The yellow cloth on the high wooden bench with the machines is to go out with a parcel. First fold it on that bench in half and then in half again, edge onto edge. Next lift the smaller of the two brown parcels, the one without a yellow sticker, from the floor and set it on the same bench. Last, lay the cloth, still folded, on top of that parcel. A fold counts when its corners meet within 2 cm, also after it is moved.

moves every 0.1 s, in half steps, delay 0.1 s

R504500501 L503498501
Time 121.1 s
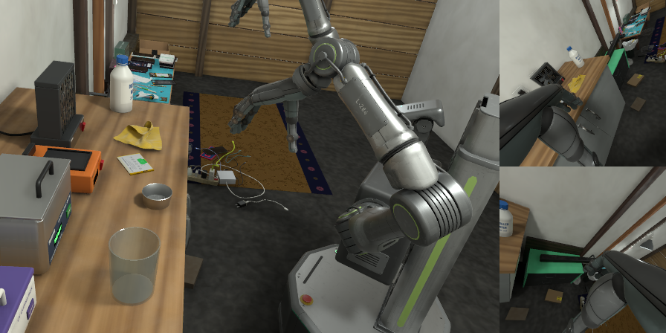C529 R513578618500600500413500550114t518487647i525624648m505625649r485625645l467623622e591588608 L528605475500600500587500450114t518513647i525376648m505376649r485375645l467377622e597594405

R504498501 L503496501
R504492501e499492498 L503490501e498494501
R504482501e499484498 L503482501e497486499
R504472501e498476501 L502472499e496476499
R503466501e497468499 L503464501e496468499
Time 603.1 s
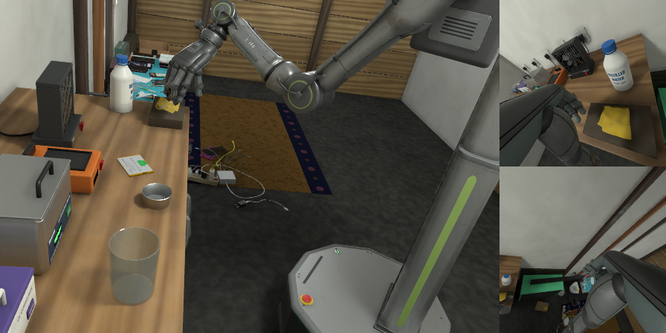C529 R513408618500600500413500550114t518487647i525624648m505625649r485625645l467623622e591419608 L471617546500600500570500571075t515504648i525405649m505416649r485397645l467395630e555588514

L502498500500500500500
hold
L502496498498504502500t502498500i500503500m500503500r500503500l500502500
L502494490496510506500t502494500i500507500m500504500r500507500l500505500
L501494482492518512500t502491500i500510500m500504500r500510500l500508499
L501490474489524518500t501490500i500511500m500504500r500511500l500509499
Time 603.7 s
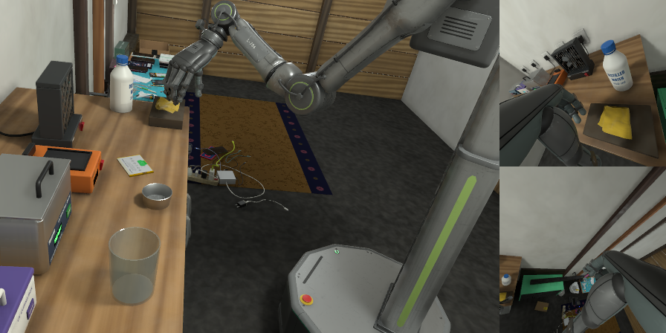C529 R513409618500600500413500550114t518487647i525624648m505625649r485625645l467623622e591419608 L471617545499600500572501569069t517501648i525409649m505419649r485400645l467398631e556589513

L501490470487528522500t501490500i500511500m500504500r500511500l500510500
L499488468485532524500t500489500i500505500r500511500l500510500
L499490466485532524500t500489500i500505500r500511500l500510500
L499490466485532526500t500489500r500506500l500510500
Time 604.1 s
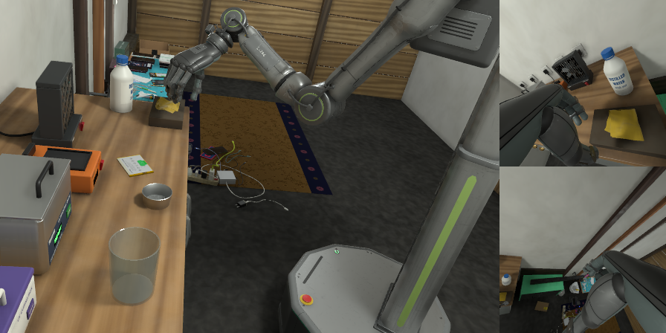C529 R513408618500600500413500550114t518487647i525624648m505625649r485625645l467623622e591419608 L470615540488599494581514557048t518488648i525421649m505424649r485414645l467411630e564594509

L501490466485532526500t500489500r500506500l500505500
L501490466485532526500t500489500l500504500
L503492468487532528500t500489500l500502500
L505496470489530530500t500493500
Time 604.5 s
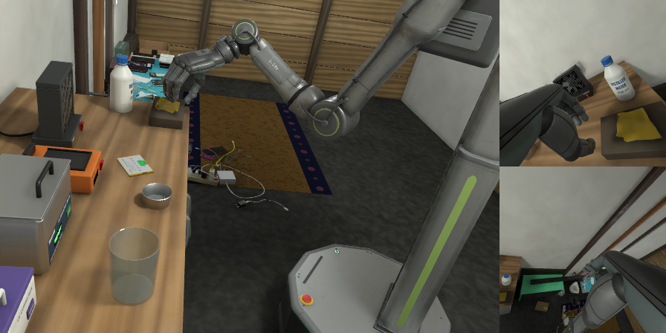C529 R513409618500600500413500550114t518487647i525624648m505625649r485625645l467623622e591419608 L469614534472595489587530538033t518475648i525424649m505424649r485423645l467419630e574599503

L509500472491526532500t500494500
L511502472493524534500t500496499i500502499m500501500
L513504474495524536500t500492498i500505499m500502500
L513504474495524536500t500498499i500501500m500499500
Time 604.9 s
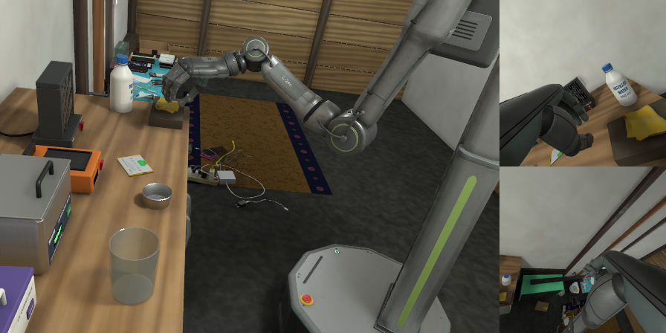C529 R513408618500600500413500550114t518487647i525624648m505625649r485625645l467623622e591419608 L468613529454588489585547521024t518466648i525425649m505424649r485424645l467421630e585604494

L513504476495524536500t500500501i500498501m500499501
L511504476495524536500m500499500
L511504478495522532500
L509504482497518526500
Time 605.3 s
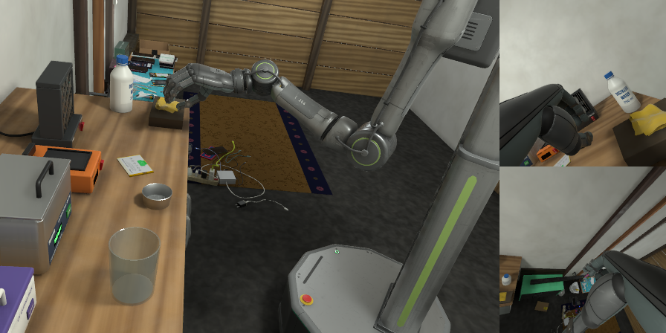C529 R513408618500600500413500550114t518487647i525624648m505625649r485625645l467623622e591419608 L469614525436576494576565508022t518464648i525425649m505424649r485424645l467421630e596606485

L506502488497514518500
L504502494
hold
L504498500500500502500
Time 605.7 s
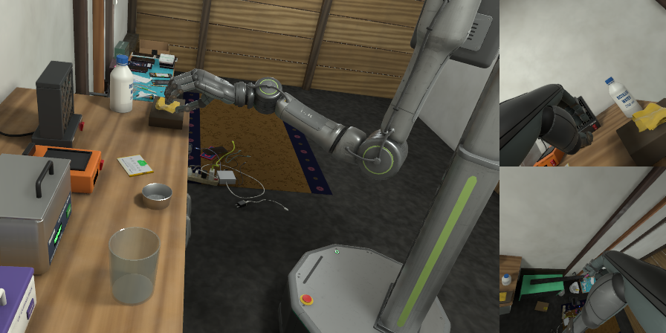C529 R513409618500600500413500550114t518487647i525624648m505625649r485625645l467623622e591419608 L470614523427568499568573500022t518464648i525424650m505424649r485424645l467421630e600607479

hold
hold
hold
L502514500500500504500
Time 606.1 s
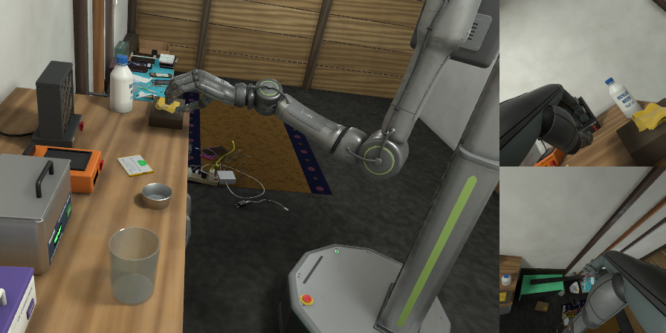C529 R513409618500600500413500550114t518487647i525624648m505625649r485625645l467623622e591419608 L470614523426567499567574500022t518464648i525424650m505424649r485424645l467421630e601607478

L502532498502502510500
L504550498502504514500
L504558498502504516500
L504556500500504516500
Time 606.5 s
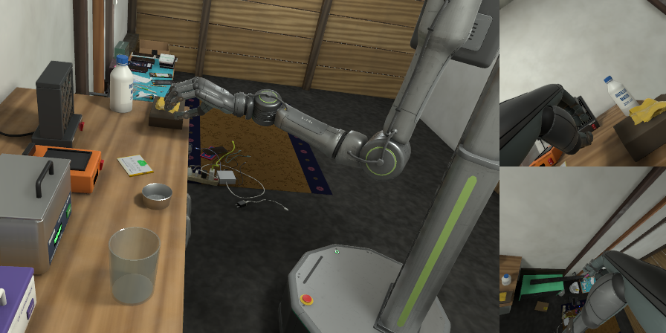C529 R513409618500600500413500550114t518487647i525624648m505625649r485625645l467623622e591419608 L470620522422563500563578500022t518464648i525424650m505424649r485424645l467421630e602607478

L504550502500504514500
L504532502
hold
hold
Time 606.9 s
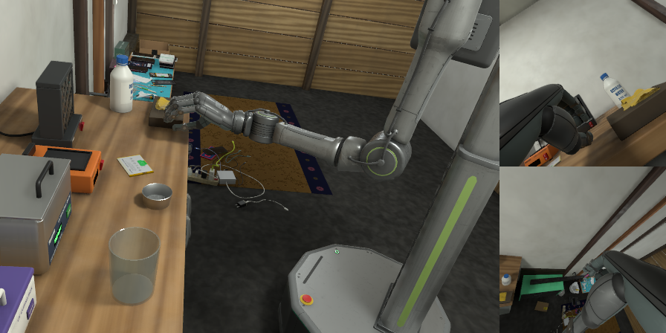C529 R513409618500600500413500550114t518487647i525624648m505625649r485625645l467623622e591419608 L470628523418557502557582498022t518464648i525424650m505424649r485424645l467421630e602607478

hold
hold
L502482500500498494500t500498500i500503500m500502501r500503500l500503500
L500466502500496488500t500495499i500503499m499500500
L500452502501492482500t500490497i500506498m500502499
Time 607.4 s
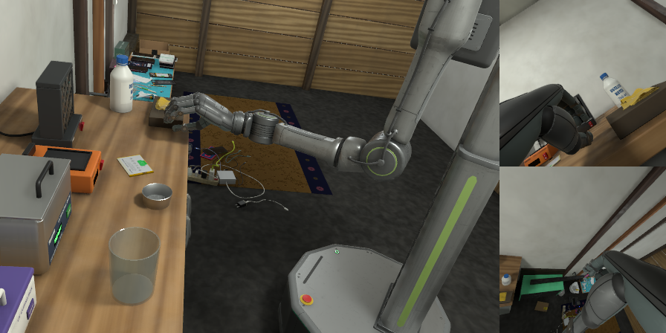C529 R513409618500600500413500550114t518487647i525624648m505625649r485625645l467623622e591419608 L470627522419558502558582499021t518464648i525425650m505424649r485425645l467422630e602607478

L500446504501490478500t500499500i500501500m500502500
L500446506501490476500
L500454512503486472500
L497468520505482470500t500502500
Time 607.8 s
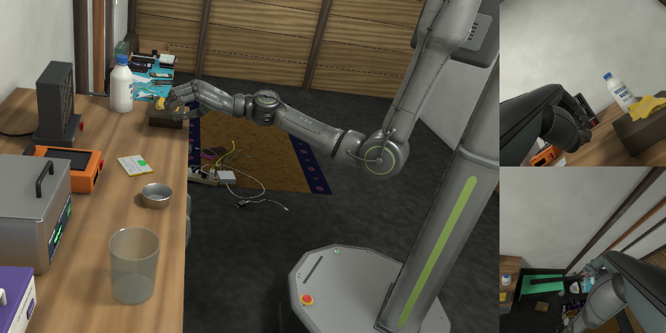C529 R513409618500600500413500550114t518487647i525624648m505625649r485625645l467623622e591419608 L469620523426567498567574503014t518459648i525428649m505427649r485427645l467424630e601607479

L497480526505476468500
L495488530505472468500
L495490530505472468500
L495492530507470470500
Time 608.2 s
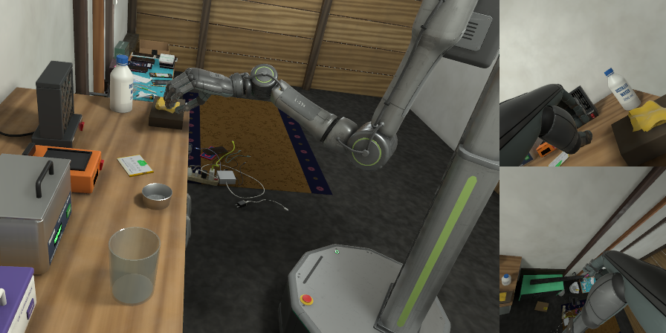C529 R513409618500600500413500550114t518487647i525624648m505625649r485625645l467623622e591419608 L469616526440579492578561514016t518461648i525428649m505427649r485427645l467424630e594606488

L495492528507470470500
L493492528507470470500
L493492528507472468500
L493492528507472468500
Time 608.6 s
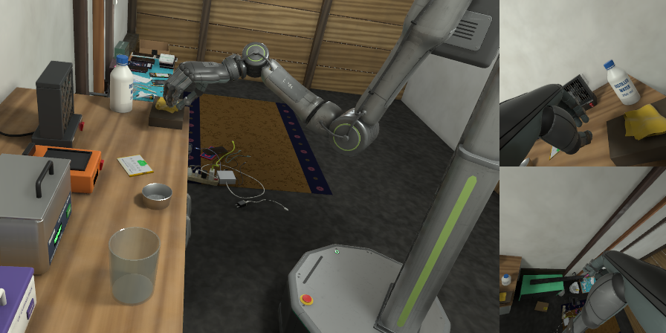C529 R513409618500600500413500550114t518487647i525624648m505625649r485625645l467623622e591419608 L468616530457589487584545531016t518461648i525428649m505427649r485427645l467424630e584603499

L493492526507470470500
L495494526507468472500
L495496526509466476500
L497500528511464480500
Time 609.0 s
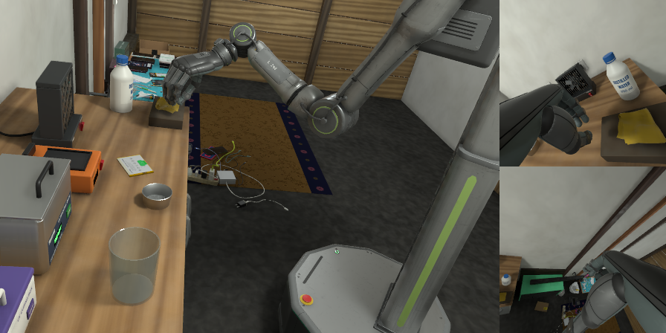C529 R513409618500600500413500550114t518487647i525624648m505625649r485625645l467623622e591419608 L468616535476596485583529547016t518461648i525428649m505427649r485427645l467424630e571597506

L497502528512462484500
L499504528512462484500
L499504528512462486500
L499502526512462486500
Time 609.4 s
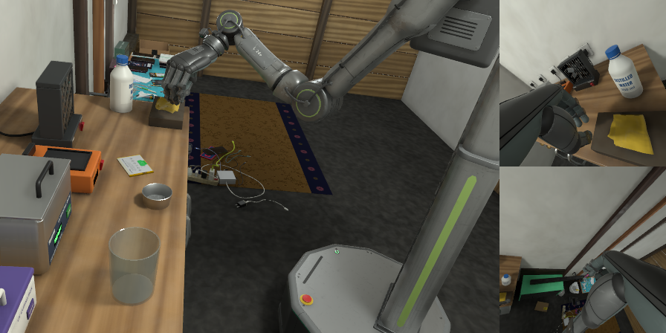C529 R513408618500600500413500550114t518487647i525624648m505625649r485625645l467623622e591419608 L467617539489599488573516566016t518461648i525428649m505427649r485427645l467424630e560591513

L499504526512462486500
L499504526512462486500
L499504526512462486500
L499504526512462484500
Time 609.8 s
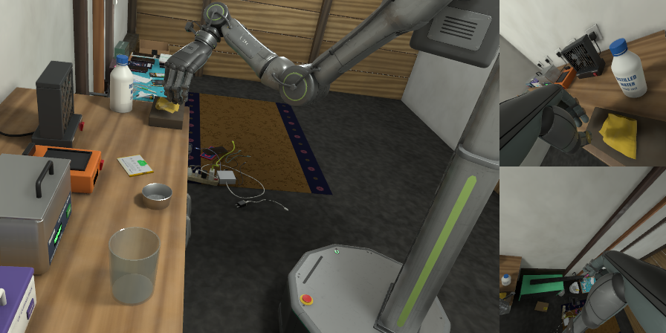C529 R513408618500600500413500550114t518487647i525624648m505625649r485625645l467623622e591419608 L467618544499600494557505582016t518461648i525428649m505427649r485427645l467424630e551584517

L499506522512462486500
L499510518510462488500
L500516514508466490500
L500516510506472492500
